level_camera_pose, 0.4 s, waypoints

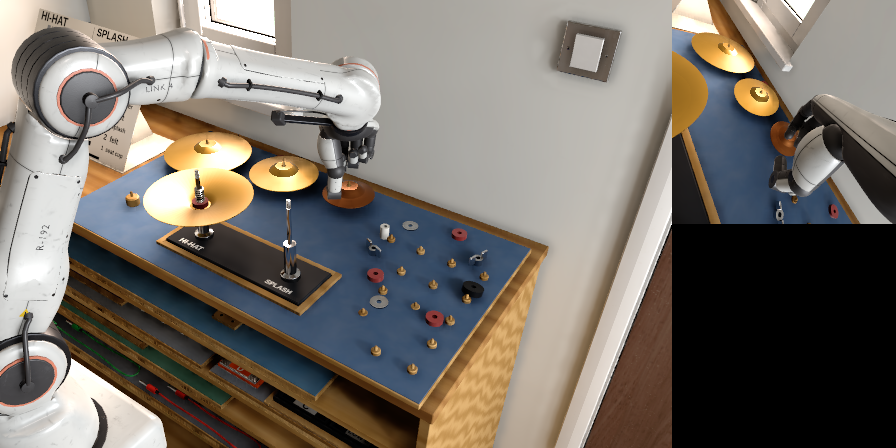R 7 640 1038, -1 100 3, 0 -3 100, 22, tips 24 36 155, 24 97 156, 9 62 105, -14 57 91, -31 56 82. Base. Camera 752, 1 58 82, 100 -2 0
R502660509499600503500497600022t500500500i500500500m500500500r500500500l500500500 B500500500

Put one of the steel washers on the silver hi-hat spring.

R539677511500600503500497600022r500500502l501500502
